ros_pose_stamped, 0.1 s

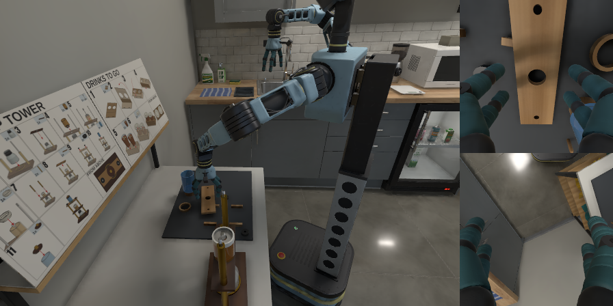R 378 -160 478, 0 0 -100, 0 100 0, 112, tips 19 -66 131, 19 66 131, -19 66 131, -19 -66 131. L 398 410 53, -6 7 -100, 78 63 0, 70, tips 18 43 131, 19 -43 131, -19 -42 131, -19 43 131. Base. Camera -142 1022 719, 49 -71 -50, -84 -55 -3
right_pose: {position: {x: 0.3782, y: -0.1604, z: 0.4782}, orientation: {x: 0.000, y: -1.000, z: 0.000, w: 0.001}}
right_gripper: {position: 0.1117}
right_thumb: {thumb_x: 0.0186, thumb_y: -0.0658, thumb_z: 0.1312}
right_index: {index_x: 0.0186, index_y: 0.0657, index_z: 0.1312}
right_middle: {middle_x: -0.0186, middle_y: 0.0657, middle_z: 0.1312}
right_ring: {ring_x: -0.0186, ring_y: -0.0657, ring_z: 0.1312}
left_pose: {position: {x: 0.3983, y: 0.4101, z: 0.0526}, orientation: {x: -0.429, y: -0.902, z: -0.019, w: 0.044}}
left_gripper: {position: 0.0700}
left_thumb: {thumb_x: 0.0180, thumb_y: 0.0433, thumb_z: 0.1309}
left_index: {index_x: 0.0186, index_y: -0.0429, index_z: 0.1312}
left_middle: {middle_x: -0.0186, middle_y: -0.0425, middle_z: 0.1309}
left_ring: {ring_x: -0.0186, ring_y: 0.0426, ring_z: 0.1308}
base: {forward: 0.0000, left: 0.0000, turn_left: 0.000}

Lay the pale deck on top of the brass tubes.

right_pose: {position: {x: 0.3781, y: -0.1604, z: 0.4782}, orientation: {x: 0.000, y: -1.000, z: 0.000, w: 0.001}}
left_pose: {position: {x: 0.3983, y: 0.4104, z: 0.0328}, orientation: {x: -0.426, y: -0.903, z: -0.023, w: 0.044}}
left_gripper: {position: 0.0707}
left_thumb: {thumb_x: 0.0181, thumb_y: 0.0442, thumb_z: 0.1307}
left_index: {index_x: 0.0186, index_y: -0.0437, index_z: 0.1311}
left_middle: {middle_x: -0.0186, middle_y: -0.0426, middle_z: 0.1312}
left_ring: {ring_x: -0.0186, ring_y: 0.0429, ring_z: 0.1308}
base: {forward: 0.0001, left: -0.0001, turn_left: 0.000}
